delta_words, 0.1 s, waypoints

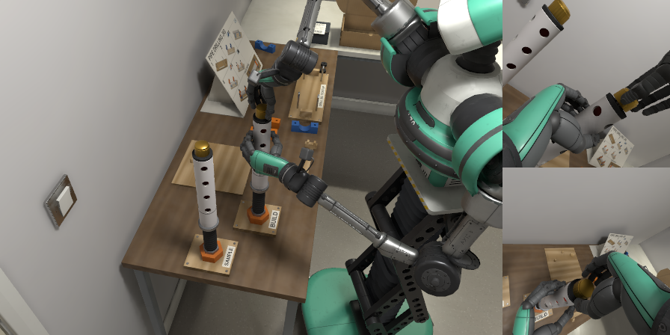R 35 660 882, -1 100 0, -56 0 83, 40, tips 14 19 124, 21 74 125, 3 74 126, -12 71 122, -28 73 109. L 35 745 878, -10 -2 100, 100 0 10, 42, tips 15 -14 124, 21 -71 126, 4 -72 125, -13 -72 122, -28 -69 109. Base. Camera 1114, 1 70 71, 100 -1 0

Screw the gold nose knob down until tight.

R right 3 near 1 ccw 56 open 4t500497500i500502500m500503500r500507500l500505500 L away 1 tipaway 0 close 14t502467492i499517495m500509497r500505499l500502500 B500500500
